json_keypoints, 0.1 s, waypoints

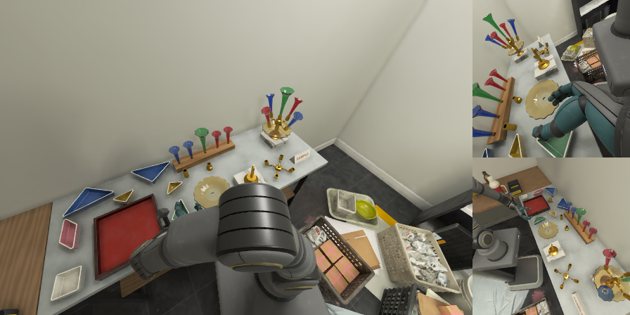R 311 279 160, 90 16 -40, -5 -88 -48, 54, tips 13 5 105, 18 72 105, 4 72 105. Camera 34 182 714, 63 -16 -76, -21 -98 3
{"arm": {"points": [202.8, 259.7, 208.1, 313.1, 311.6, 177.9, 309.2, 246.7, 142.9], "thumb": [12.7, 5.4, 104.7], "index": [17.6, 71.6, 105.4], "middle": [3.6, 72.0, 105.2]}}

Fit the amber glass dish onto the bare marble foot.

{"arm": {"points": [200.1, 256.2, 195.3, 313.8, 299.0, 166.7, 304.7, 242.4, 128.6], "thumb": [12.7, 7.3, 104.7], "index": [17.6, 68.8, 105.4], "middle": [3.5, 68.6, 105.2]}}
